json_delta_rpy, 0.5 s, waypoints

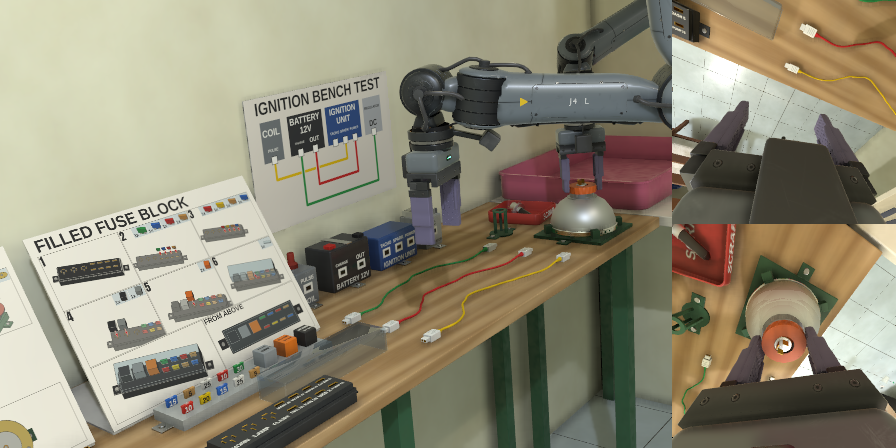R 280 -325 107, -1 0 -100, -91 -41 1, 57. L 336 318 196, 0 0 -100, 0 -100 0, 94. Base. Camera -175 1475 547, 50 -83 -25, -87 -49 -11

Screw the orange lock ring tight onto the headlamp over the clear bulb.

{"right": {"position": {"x": 2.1, "y": -0.2, "z": -4.5}, "rotation": {"roll": -0.1, "pitch": -0.7, "yaw": 52.4}, "grip": 0.50}, "left": {"position": {"x": 0.2, "y": -0.3, "z": 0.0}}, "base": {"forward": 0.0, "left": 0.1, "turn_left": 0.0}}
